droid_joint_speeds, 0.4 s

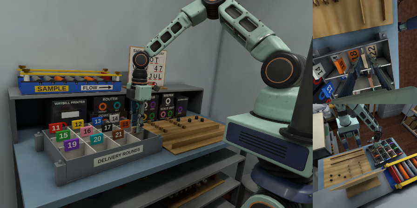R joints 0 47 38 103 -40 44 -36, 464 233 878, -1 0 -100, -100 -8 1, 27. Torso joints 391. Base. Camera -208 680 1171, 76 -61 -23, -61 -79 9

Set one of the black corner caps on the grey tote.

[0.33, -0.17, 0.16, 0.06, 0.08, 0.13, -0.25, 0.78, 0.001, 0.000, 0.000, 0.000]
